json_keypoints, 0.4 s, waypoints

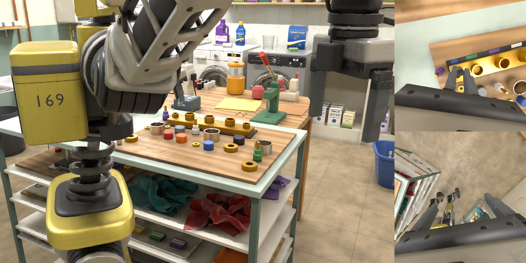R 341 -317 314, 0 0 -100, 0 -100 0, 110. L 365 622 118, 27 9 -96, 31 -95 0, 16. Base. Camera -26 -730 482, 31 89 -34, 95 -33 0
{"right": {"points": [341.2, -316.7, 434.3, 341.3, -251.7, 314.3, 341.2, -381.7, 314.3]}, "left": {"points": [332.7, 610.7, 232.9, 370.3, 604.6, 117.7, 359.0, 638.9, 117.9]}, "base": [0.0, 0.0, 0.000]}

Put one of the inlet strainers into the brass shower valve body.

{"right": {"points": [342.4, -316.1, 434.7, 342.5, -251.1, 314.7, 342.5, -381.1, 314.7]}, "left": {"points": [310.5, 604.9, 215.6, 344.8, 605.2, 100.1, 338.7, 624.3, 100.1]}, "base": [-0.2, 0.1, 0.000]}
